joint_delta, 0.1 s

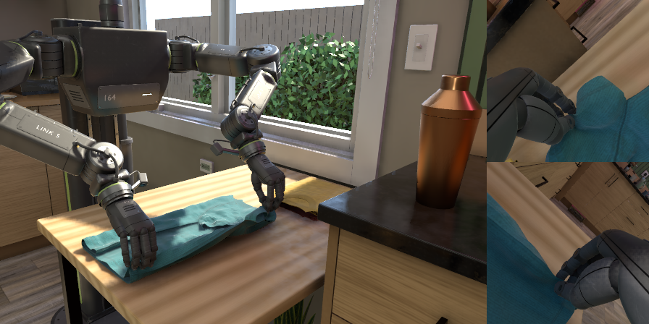R joints 81 54 -115 106 20 -49 92, 553 -243 40, 15 0 -99, 99 -4 15, 0, tips 14 36 103, 18 49 106, 3 47 105, -11 42 103, -23 44 92. L joints 90 20 -116 88 47 -55 89, 599 44 76, 3 -1 -100, -100 3 -3, 0, tips 10 -43 100, 18 -49 106, 1 -48 105, -11 -41 103, -24 -42 91. Torso joints 702. Base. Camera 1117 -579 421, -66 70 -28, 72 69 2

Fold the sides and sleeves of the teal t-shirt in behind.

R483516508528444482530500t501512495i499490496m500496498r500500500l500500500 L506518501557466470538500t507475484i498523489m503511494r500500500l500500500 B500500500
